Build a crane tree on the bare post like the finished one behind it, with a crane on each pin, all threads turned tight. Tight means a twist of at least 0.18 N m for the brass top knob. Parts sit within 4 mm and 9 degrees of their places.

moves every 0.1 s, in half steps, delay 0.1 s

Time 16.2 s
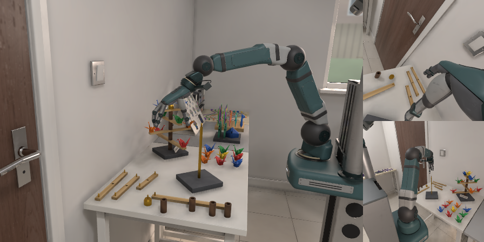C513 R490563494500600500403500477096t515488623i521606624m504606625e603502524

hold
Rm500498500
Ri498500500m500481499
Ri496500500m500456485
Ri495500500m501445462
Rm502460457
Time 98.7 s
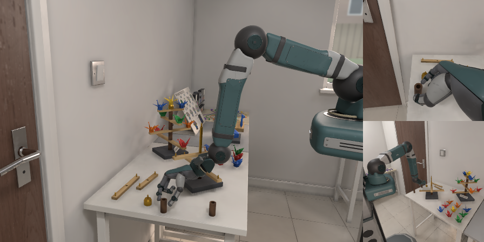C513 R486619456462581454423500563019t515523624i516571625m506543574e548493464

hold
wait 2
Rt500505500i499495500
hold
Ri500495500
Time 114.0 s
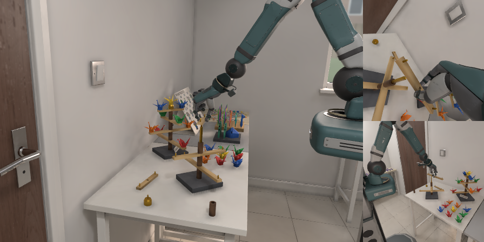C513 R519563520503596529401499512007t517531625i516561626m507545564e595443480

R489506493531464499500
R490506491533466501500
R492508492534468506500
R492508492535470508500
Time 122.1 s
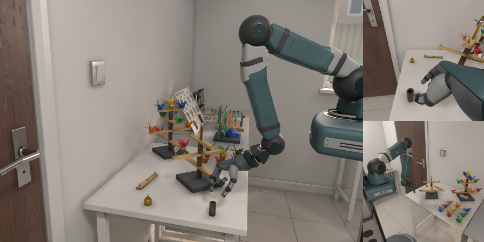C513 R530611459461581455425500566019t515523625i515571625m506543574e551485467

R500500500
R500502500
R497508495
R494516490500498502500
R489522487500496500500
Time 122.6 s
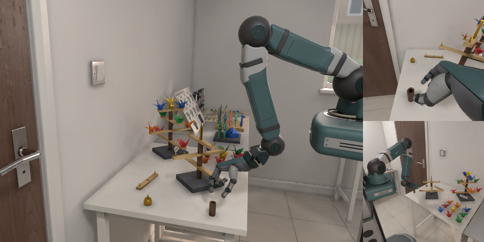C513 R530611458462581455424500565019t515523625i515571625m506543574e551485466

R487526485500496500500
R487528485500496500500
R487528485500496500500
R489524485500496500500
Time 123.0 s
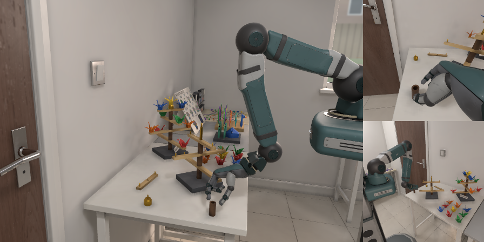C513 R527617455463581454422500563019t515523625i515571625m506543574e548491464

R492520488500496500500
R495512495
hold
hold
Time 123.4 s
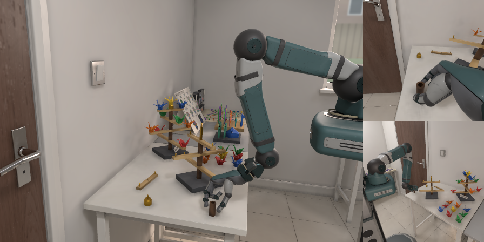C513 R525621453464581453421500561019t515523625i515571625m506543574e547495462

hold
Rt500506500i500495500
R500500500
Rt500506500i500495500
Rt500505500i500495500
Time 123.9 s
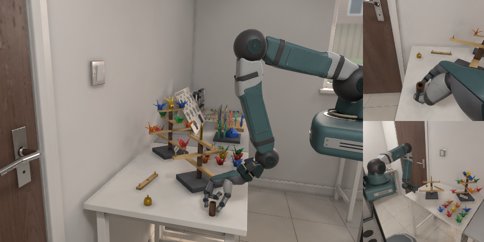C513 R525621453464581453421500561013t515527625i515568625m506543574e547495462

Rt500505500i500495500
Rt500505500i501495500
Rt500503499i500497499
Rt500506498i501494498m500500498
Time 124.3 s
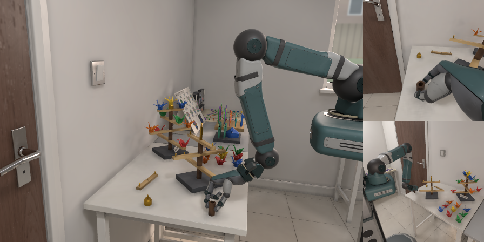C513 R525621453464581453421500561007t515531625i515564626m506544574e547495462

Rt500509497i501491497m500500497
Rt501509497m500500497
R500488500t501510497i501491497m500500497
R498466502m500500497
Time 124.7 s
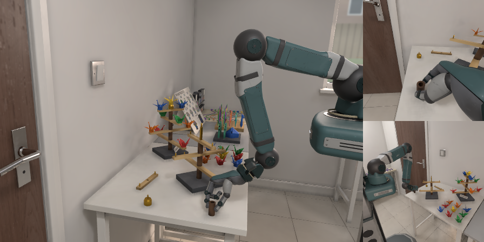C513 R525621453464581453421500561006t515532624i515563625m506544572e547495462

R486442507500502500500m500500497
R470428516500504500500
R449420527500506500500i501491498m500500497
R428418539500510500500
